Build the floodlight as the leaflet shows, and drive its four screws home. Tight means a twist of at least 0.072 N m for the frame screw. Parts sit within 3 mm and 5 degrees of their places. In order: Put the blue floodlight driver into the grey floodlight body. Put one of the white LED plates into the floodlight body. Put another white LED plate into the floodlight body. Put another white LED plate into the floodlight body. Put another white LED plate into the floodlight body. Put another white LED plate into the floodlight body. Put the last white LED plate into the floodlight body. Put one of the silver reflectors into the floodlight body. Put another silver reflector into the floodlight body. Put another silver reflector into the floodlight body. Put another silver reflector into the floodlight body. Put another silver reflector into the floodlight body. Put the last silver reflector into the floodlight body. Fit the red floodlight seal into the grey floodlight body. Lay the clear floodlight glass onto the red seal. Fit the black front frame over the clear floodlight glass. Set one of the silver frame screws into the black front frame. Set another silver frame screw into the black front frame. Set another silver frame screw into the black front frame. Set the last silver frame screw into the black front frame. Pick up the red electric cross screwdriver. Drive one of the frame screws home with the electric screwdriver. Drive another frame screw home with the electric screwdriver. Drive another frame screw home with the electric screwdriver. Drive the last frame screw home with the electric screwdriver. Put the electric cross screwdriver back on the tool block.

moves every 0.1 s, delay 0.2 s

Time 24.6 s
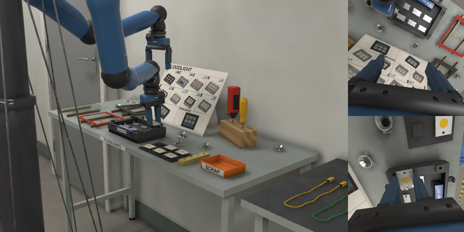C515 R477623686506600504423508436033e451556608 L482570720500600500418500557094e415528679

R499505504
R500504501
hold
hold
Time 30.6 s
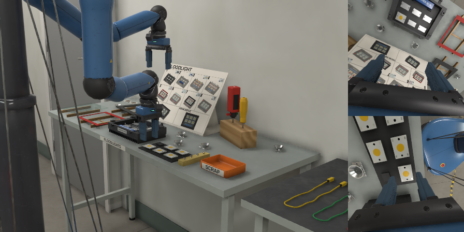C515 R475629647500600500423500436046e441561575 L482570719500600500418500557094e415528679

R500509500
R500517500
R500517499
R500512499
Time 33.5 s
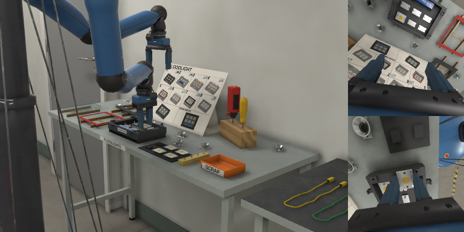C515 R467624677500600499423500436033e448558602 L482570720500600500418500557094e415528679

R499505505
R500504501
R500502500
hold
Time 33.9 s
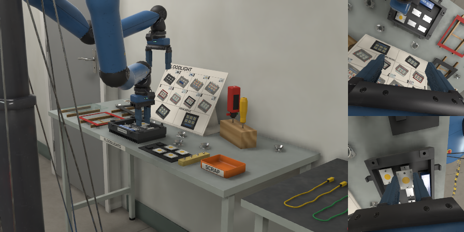C515 R466625683500600500424500435033e449557606 L482570719500600500418500557094e415528679

hold
hold
hold
hold
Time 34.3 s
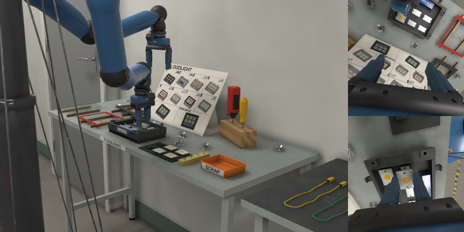C515 R466626683500600500424500435033e449557606 L482570719500600500418500557094e415528679

hold
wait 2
R500506499
R499513499
R499512500
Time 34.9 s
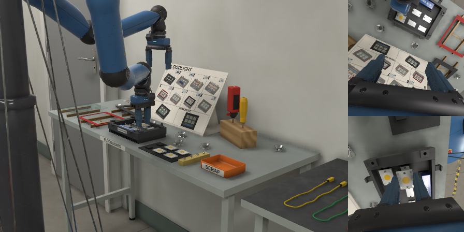C515 R466627683500600500424500435033e449557606 L482570719500600500418500557094e415528679

R500509500
R500507500500500500500
R500507500
hold
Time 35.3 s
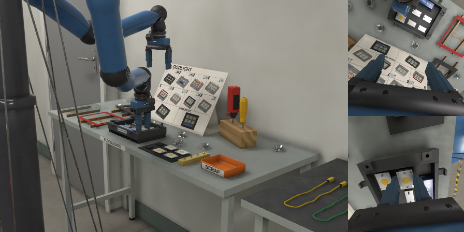C515 R466632683500600500424500435033e449557607 L482570719500600500418500557094e415528679

hold
hold
R500500500500500500510
R500500500500500500506
hold
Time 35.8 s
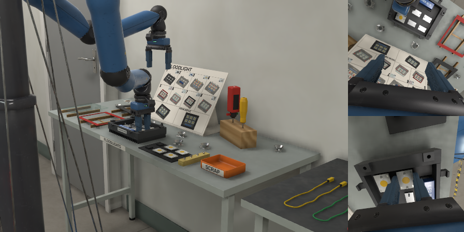C515 R466633683500600500424500435033e449557607 L482570719500600500418500557094e415528679

hold
hold
hold
hold
hold
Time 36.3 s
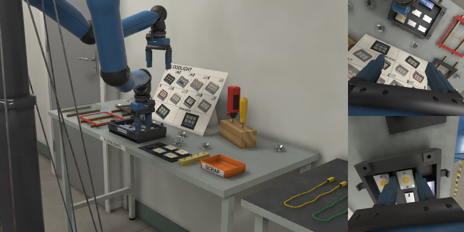C515 R466633683500600500424500435043e449557607 L482570719500600500418500557094e415528679

hold
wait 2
R500490500
R501480498
R505478492
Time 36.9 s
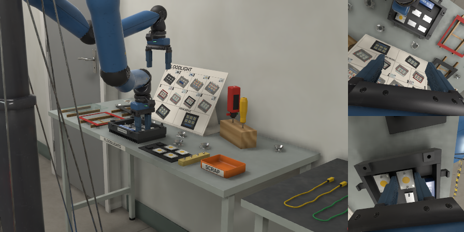C515 R466632683500600500424500435039e449557607 L482570719500600500418500557094e415528679

R511480484
R521483472
R529487461499501500507
R532492456
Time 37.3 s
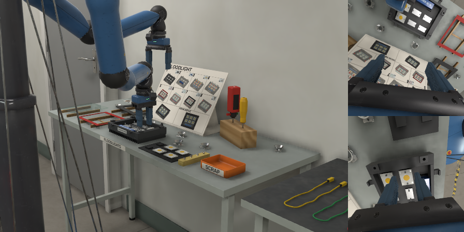C515 R470623678500600500424500435039e449559599 L481570720500600500418500557094e415528679

R533498455500500500500
R533505455
R532510457
R527513463
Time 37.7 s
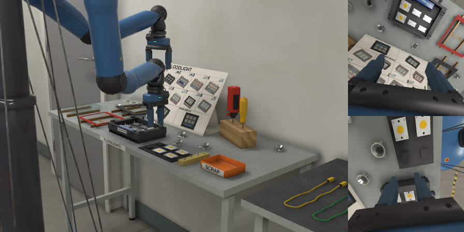C515 R484620659500600500423500436039e447561587 L482570719500600500418500557094e415528679

R522515471
R514515482
R506512491
R502506497
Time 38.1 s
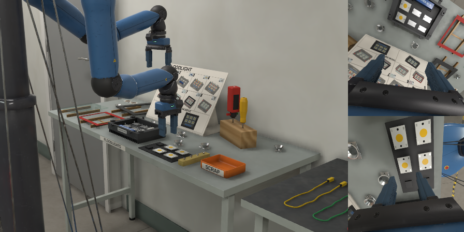C515 R495626644500600500423500436046e445561582 L482570719500600500418500557094e415528679

hold
hold
R500509500
R500518501
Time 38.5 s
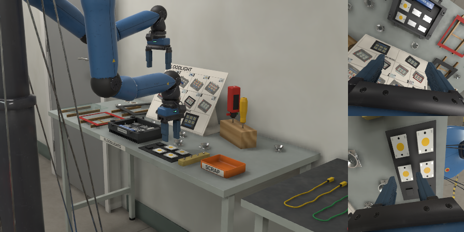C515 R496629643500600500424500436046e445561582 L482570719500600500418500557094e415528679

R500517501500501500500
R500513500
R500509500
R499506500
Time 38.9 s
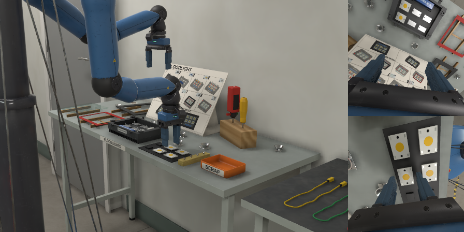C515 R496635644500600500423500436046e446561583 L482570719500600500418500557094e415528679

R499503500
hold
hold
R500500500500500500478
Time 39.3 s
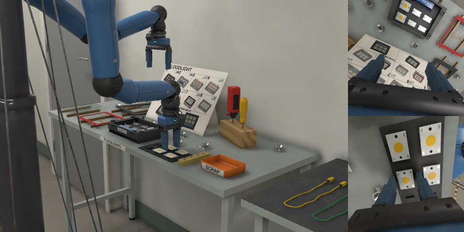C515 R496637643500600500423500436046e446561583 L482570719500600500418500557094e415528679

hold
hold
R500499500
hold
hold
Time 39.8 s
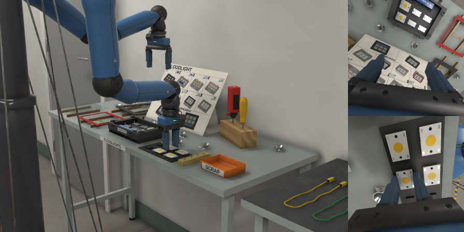C515 R496637644500600500423500436033e446561583 L482570719500600500418500557094e415528679

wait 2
R499484502
R496470508
R487472524501500499500
R478479542501499498500
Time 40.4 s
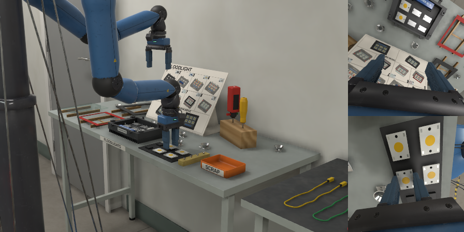C515 R495631645500600500423500436033e446561583 L482570719500600500418500557094e415528679

R474485550501499499500
R474490553502500499500
R474495553
R473498553502500499500
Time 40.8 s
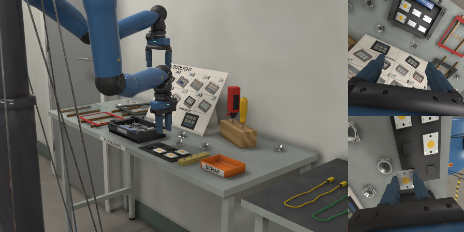C515 R485624666503600502423504436033e449560592 L482570719500600500418500557094e415528679

R473499553502500498500
R473499552502500498500
R475499548502500499500
R479500542
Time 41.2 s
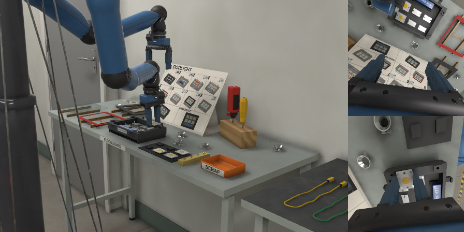C515 R474623686506600503423507436033e450556609 L482570719500600500418500557094e415528679

R485503529501500500500
R492506516
R497505506
R499503500
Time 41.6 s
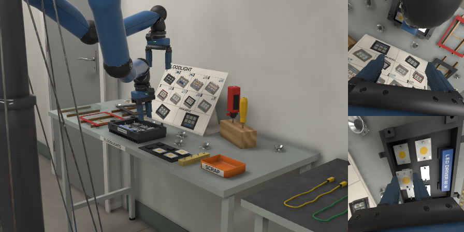C515 R466624702507600505424508436033e450550622 L481570720500600500418500557094e415528679

R500502499
hold
hold
hold
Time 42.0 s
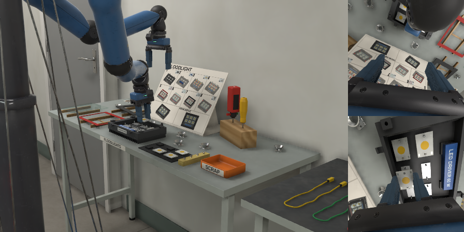C515 R466626703507600505423508436033e450550622 L482570719500600500418500557094e415528679

R499504499
R499508498500500499500
R499508499
R500506500
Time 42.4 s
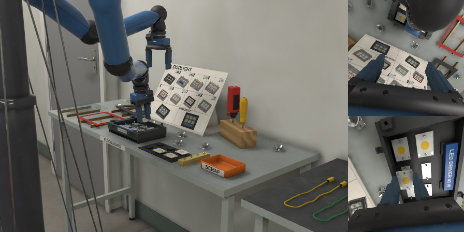C515 R465627702507600505423508436033e450550623 L482570720500600500418500557094e415528679

R501503501
R501502501
R500503501
R500504500
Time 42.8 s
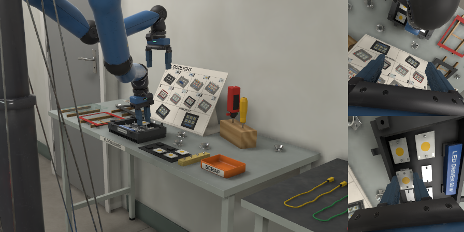C515 R466630703507600505424509436033e450550623 L482570719500600500418500557094e415528679

R501503500
hold
hold
R500501500500500500510
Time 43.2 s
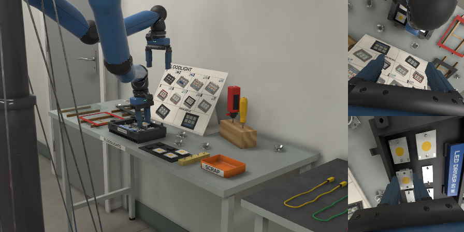C515 R466631703507600505424509436033e450549624 L481570719500600500418500557094e415528679

R500501500500500500504
hold
hold
hold
hold
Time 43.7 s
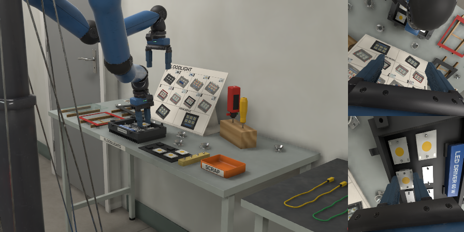C515 R466631703507600505424509436033e450549624 L482570719500600500418500557094e415528679

hold
hold
R501499501
R501497501
R500494500
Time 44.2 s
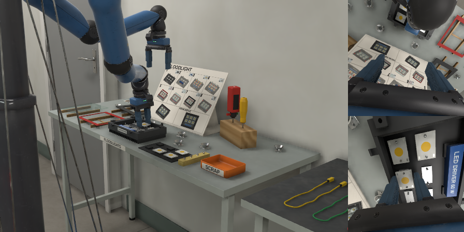C515 R465631702507600505424509436037e450549624 L481570719500600500418500557094e415528679

R500491500
R500490500
hold
hold
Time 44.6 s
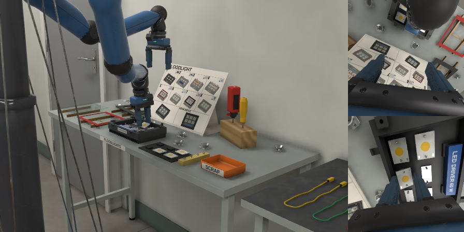C515 R465629702507600505424508436037e450550623 L482570720500600500418500557094e415528679

R500500500
hold
hold
hold
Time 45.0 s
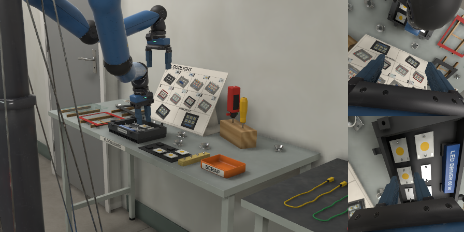C515 R466628702507600505424509436037e450550623 L482570719500600500418500557094e415528679

R500494499
R500489498
R503487489
R507488476499500501500
